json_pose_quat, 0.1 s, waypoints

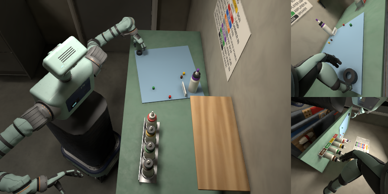R 405 -377 247, 84 9 -53, -10 99 0, 81, tips 13 -10 103, 18 89 104, 3 90 105. L 91 630 64, 0 0 -100, -100 4 0, 58, tips 13 -4 104, 20 -75 105, 5 -75 106. Base. Camera 792 -420 1306, -29 47 -83, 85 53 0
{"right": {"position": [0.405, -0.377, 0.247], "rotation": [0.485, -0.046, 0.873, 0.025], "gripper": 0.081, "thumb": [0.013, -0.010, 0.103], "index": [0.018, 0.089, 0.104], "middle": [0.003, 0.090, 0.105]}, "left": {"position": [0.091, 0.630, 0.064], "rotation": [0.000, 0.692, -0.721, -0.002], "gripper": 0.058, "thumb": [0.013, -0.004, 0.104], "index": [0.020, -0.075, 0.105], "middle": [0.005, -0.075, 0.106]}, "base": [0.000, 0.000, 0.000]}

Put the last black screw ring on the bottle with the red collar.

{"right": {"position": [0.406, -0.377, 0.247], "rotation": [0.489, -0.048, 0.870, 0.024]}, "left": {"position": [0.091, 0.630, 0.057], "rotation": [-0.002, 0.689, -0.724, -0.001]}, "base": [0.000, 0.000, -0.001]}
